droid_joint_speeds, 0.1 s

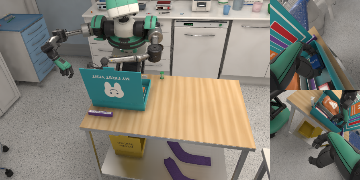R joints 95 68 -69 90 110 -90 -63, 516 -323 908, 0 -18 -98, 5 98 -18, 34, tips 15 23 124, 24 71 125, 7 72 126, -10 40 66, -21 39 60. L joints 95 14 -85 83 45 -77 71, 622 -54 836, 3 -1 -100, -100 3 -3, 42, tips 15 -18 124, 23 -75 125, 6 -75 125, -10 -42 56, -22 -42 51. Torso joints 155. Base. Camera 1659 427 1739, -77 -19 -62, -19 98 -6

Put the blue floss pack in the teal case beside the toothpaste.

[-0.01, 0.00, 0.00, 0.00, 0.00, 0.01, 0.00, 0.65, 0.000, 0.000, 0.000, 0.000, 0.000, 0.000, 0.000, 0.000, 0.000, 0.000, 0.000, 0.000, 0.000, 0.000, 0.000, 0.03, 0.03, -0.06, 0.06, -0.02, 0.04, 0.09, 0.71, 0.000, 0.000, 0.000, 0.000, 0.000, 0.000, 0.000, 0.000, 0.000, 0.000, 0.000, 0.000, 0.000, 0.000, 0.000, 0.003, 0.000, 0.000, 0.00]
